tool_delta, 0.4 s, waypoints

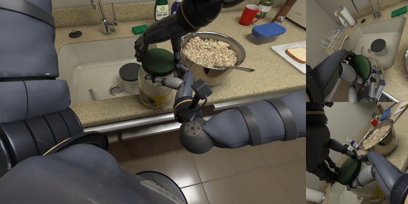R 28 280 315, -70 11 70, 71 5 70, 91, tips 15 -7 125, 22 95 127, 5 102 125, -12 108 121, -28 104 102. L 23 247 321, -3 100 1, 89 3 -45, 93, tips 21 3 126, 21 -104 124, 3 -105 124, -13 -100 121, -28 -93 108. Camera 1346, 0 82 57, 100 0 0

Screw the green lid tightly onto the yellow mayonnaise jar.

R497502501499499501485t501544501i499484501m500485500r500494501l500501499 L497512505497500527483t497461500i499531503m501521501r500508501
